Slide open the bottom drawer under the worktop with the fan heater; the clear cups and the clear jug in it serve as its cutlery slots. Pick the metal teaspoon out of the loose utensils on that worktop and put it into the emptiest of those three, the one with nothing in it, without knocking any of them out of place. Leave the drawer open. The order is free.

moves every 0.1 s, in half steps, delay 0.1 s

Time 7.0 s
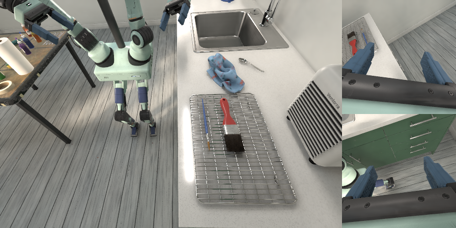C552 R396561400574566488484500401094e329537477 L493570422469546417424541551094e442530498

hold
R500504500 L500504500e503506508
R500516500e506514502 L500516500e510518524
R500534500e507528503 L500534500e515536537
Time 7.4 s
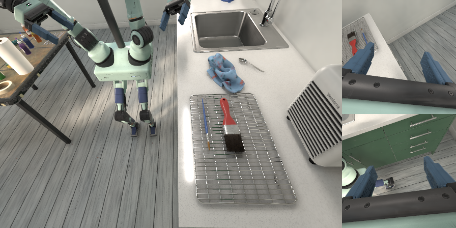C552 R396561400574566488484500401094e329537477 L493571422469546417424541551094e443531498

R499554502e508542506 L499552502e519550543
R501570503e508550506 L501568503e522560542
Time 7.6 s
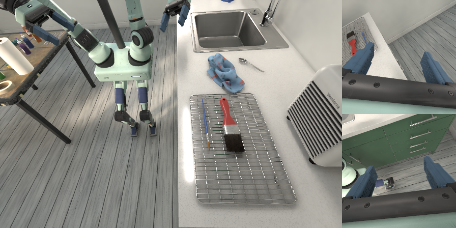C552 R396564400574566488484500401094e330540477 L493573422469546417424541551094e444534502

R500572500e507554505 L500572500e519562536
R501568498e506556502 L500568500e516562528
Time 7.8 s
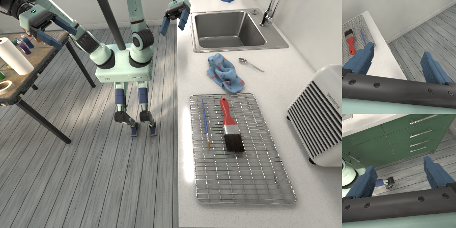C552 R396569400574566488484500401094e330544478 L493578422468546417424541551094e446539505

R501560498e504556500 L501562498e512562522
R501560498e504558500 L501560498e511562520
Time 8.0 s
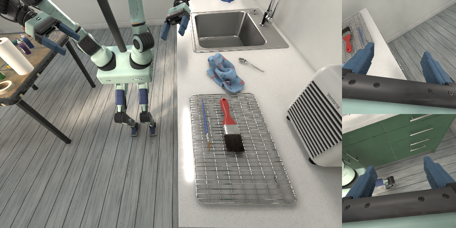C552 R396574400574566488484500401094e331548478 L493584422468546417424541551094e447543507

R498560499e504558500 L501560498e511564520
R498560499e504560502 L501560498e511566520
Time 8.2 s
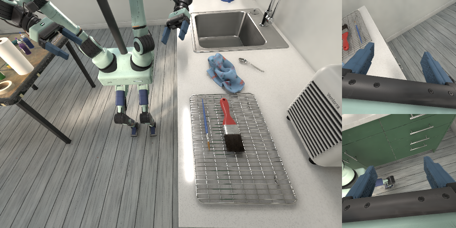C552 R396579400574566488484500401094e331552478 L493588422468546417424541551094e448548508

R500556500e503560499 L500558500e509568519
R500546500e503560499 L499546502e505568519
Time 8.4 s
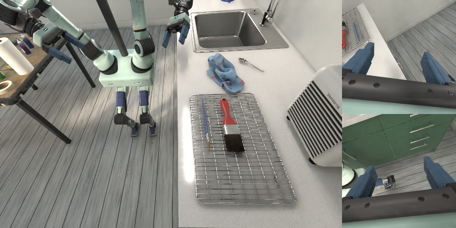C552 R396582400574566488484500401094e331554478 L493592422469546417424541551094e448550509

Re504544500 Le505552519
hold
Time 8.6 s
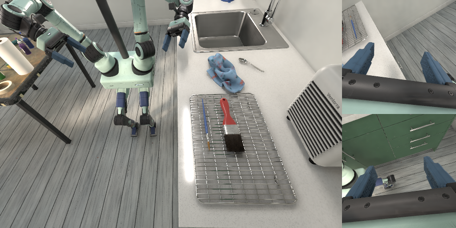C552 R396587400574566488484500401094e331561478 L493596422468546417424541551094e449558511

hold
hold
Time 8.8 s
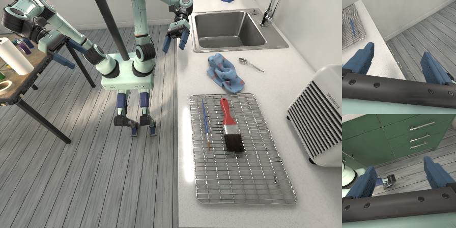C552 R396588400574566488484500401094e332562478 L493597422469546417424541551094e449559512

hold
hold
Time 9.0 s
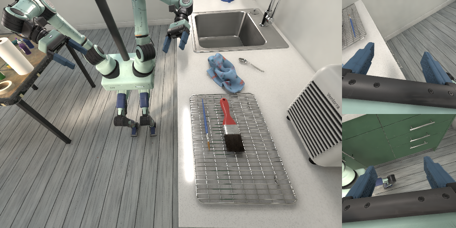C552 R396588400574566488484500401094e332562478 L493597422469546417424541551094e449559512

L488514486503502499500
L474526469505502498500
L453546446510504496500
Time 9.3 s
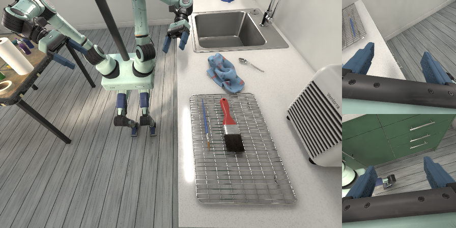C552 R396588400574566488484500401094e332562478 L493597422469546417424541551094e449559512

L436562425514504493500
L424576412516504492500
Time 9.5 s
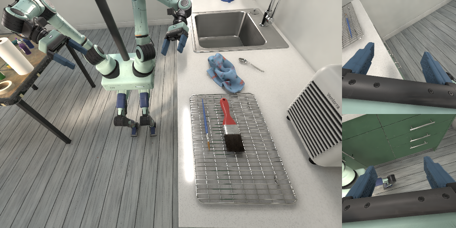C552 R396588400574566488484500401094e332562478 L489601418468548418425540553094e449559510

L417586404519504491500
L415592402518502488500
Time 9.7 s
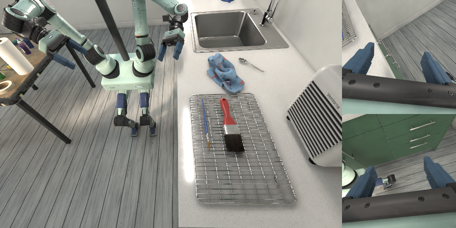C552 R396588400574566488484500401094e332562478 L485605413468551420427540555094e449558509

L418598401518500488500
L422602402516498487500
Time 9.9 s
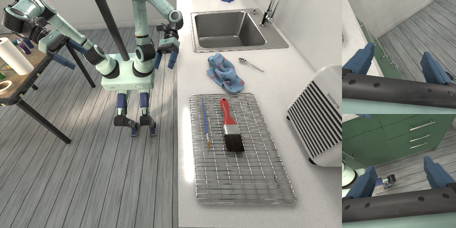C552 R396588400574566488484500401094e332562478 L477614403469557424429539558094e451557503

L428608403516496487495
L437616406517494490500
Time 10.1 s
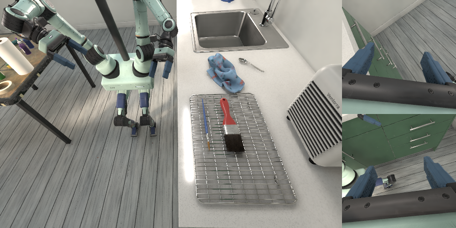C552 R396588400574566488484500401094e332562478 L472619398471561426429538559094e453557501

L449622409516492492493
L463630413517490496500
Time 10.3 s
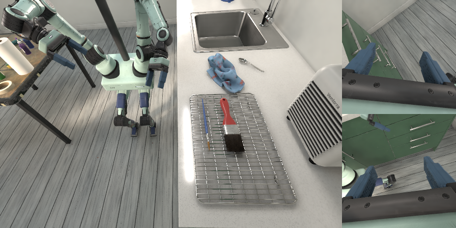C552 R396588400574566488484500401094e332562478 L466630389474566429430538560082e459557490

L475636416517488496494
L484640420517486496500
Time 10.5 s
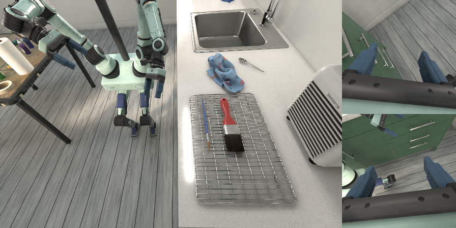C552 R396588400574566488484500401094e332562478 L464637384476568431429536560082e462557486

L493644423516482494493
L501642431515480491500
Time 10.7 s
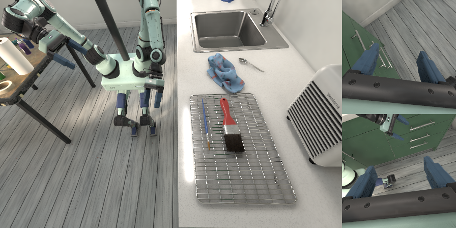C552 R396588400574566488484500401094e332562478 L462650376480572434427534559070e472562471

L506636440514476488493e582578376
L510636446511474483500e581592380
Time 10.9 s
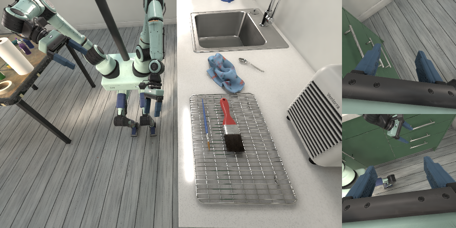C552 R396588400574566488484500401094e332562478 L462660371485575436425533557063e477567461

L515640448509468480493
L521646450506464474500
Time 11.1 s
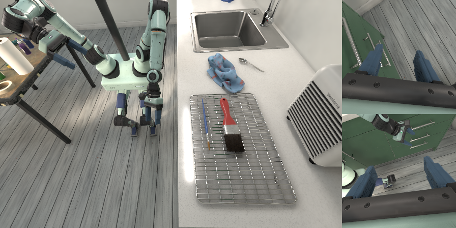C552 R396588400574566488484500401094e332562478 L463671367492578438423535553056e483574452

L522650453505462472493
L523654460504460469500
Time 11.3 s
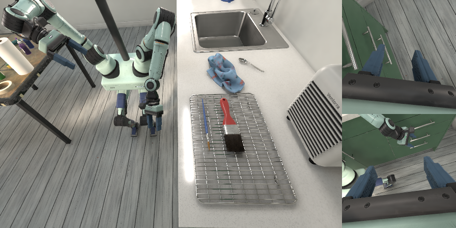C552 R396588400574566488484500401094e332562478 L464682363502579439420538547049e488584443

L527656466501460468493
L532658475499460467500
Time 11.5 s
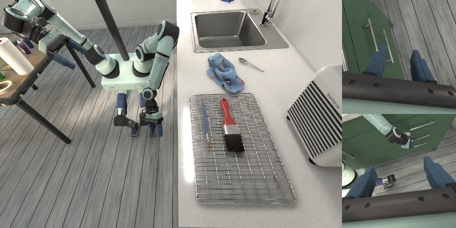C552 R396588400574566488484500401094e332562478 L465690361511580440419542541048e489589438

L537658479495462465494
L546656484492464468500
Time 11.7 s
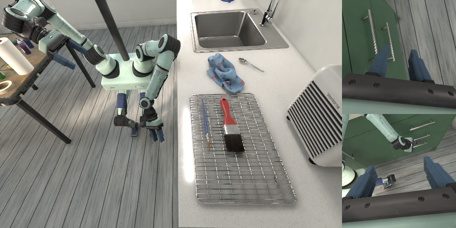C552 R396588400574566488484500401094e332562478 L468701358524578442419549533041e489601429

L552654489489466469500
L559650494487468473500
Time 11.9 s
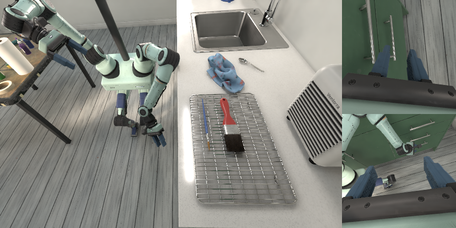C552 R395588400574566488484500401094e332562478 L471713356537574444421557524035e486613422

L506498496498500499500
hold
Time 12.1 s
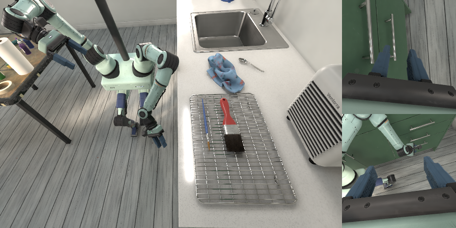C552 R395588400574566488484500401094e332562478 L470713357536575444421556524035e486613422

hold
hold
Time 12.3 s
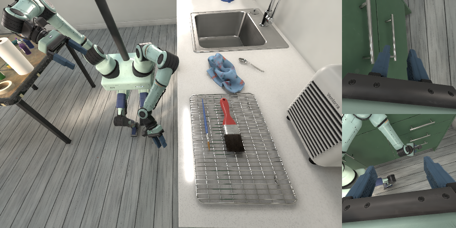C552 R395588400574566488484500401094e332562478 L471713356536574444421557524035e486613422

hold
Le491496496
Le475484492
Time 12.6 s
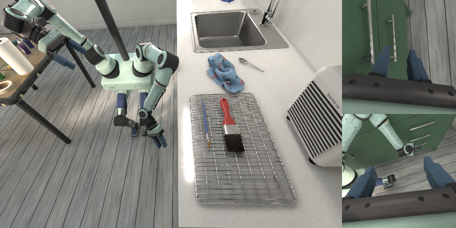C552 R395588400574566488484500401094e332562478 L471713356537574444421557524035e486613422

Le457470489
Le445464486
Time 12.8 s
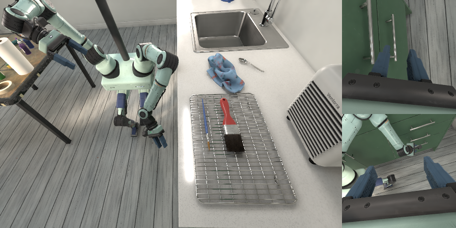C552 R396588400574566488484500401094e332562478 L471713356537574444421557524035e486612422

Le441464486
Le438464487
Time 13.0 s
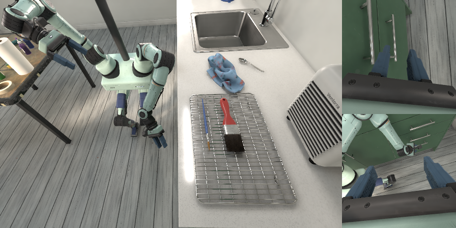C552 R395588400574566488484500401094e332562478 L471713356537574444421557524035e482610421

Le437468489
Le437472489
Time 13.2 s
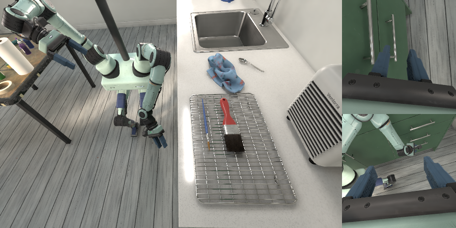C552 R396588400574566488484500401094e332562478 L471713356537574444421557524035e477607420

hold
hold
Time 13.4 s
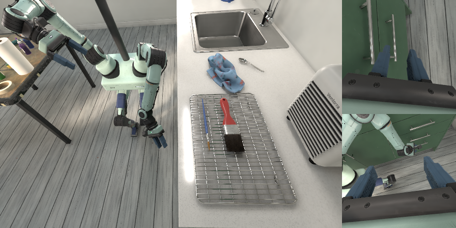C552 R396588400574566488484500401094e332562478 L471713356536574444421557524035e471604418

hold
hold
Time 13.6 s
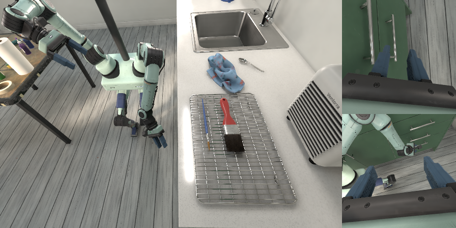C552 R396588400574566488484500401094e332562478 L471713356537574444421557524035e470604418

hold
L507518499499496497500
L516540498498492495497
